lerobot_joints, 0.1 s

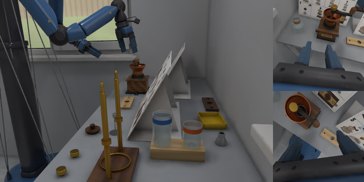R joints -32 23 96 1 -106 165, 522 62 261, 18 13 -97, 73 -68 5, 92. L joints -53 -47 135 -53 -69 -111, 305 193 223, 80 17 -58, 14 -98 -10, 38. Torso joints 771. Base. Camera 765 -1145 397, -16 94 -28, 99 16 -3
{"right_j1.pos": -31.8, "right_j2.pos": 23.1, "right_j3.pos": 96.1, "right_j4.pos": 0.8, "right_j5.pos": -106.2, "right_j6.pos": 164.8, "right_grip.pos": 97, "left_j1.pos": -52.9, "left_j2.pos": -46.6, "left_j3.pos": 134.7, "left_j4.pos": -52.8, "left_j5.pos": -68.8, "left_j6.pos": -110.5, "left_grip.pos": 41, "t1.pos": 771.1, "forward.pos": 0.0, "left.pos": 0.0, "turn_left.pos": 0.0}

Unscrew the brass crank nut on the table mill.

{"right_j1.pos": -35.3, "right_j2.pos": 31.0, "right_j3.pos": 85.2, "right_j4.pos": 0.6, "right_j5.pos": -108.2, "right_j6.pos": 164.7, "right_grip.pos": 55, "left_j1.pos": -53.5, "left_j2.pos": -46.5, "left_j3.pos": 134.8, "left_j4.pos": -52.9, "left_j5.pos": -69.4, "left_j6.pos": -110.2, "left_grip.pos": 41, "t1.pos": 771.1, "forward.pos": 0.1, "left.pos": 0.4, "turn_left.pos": 0.0}
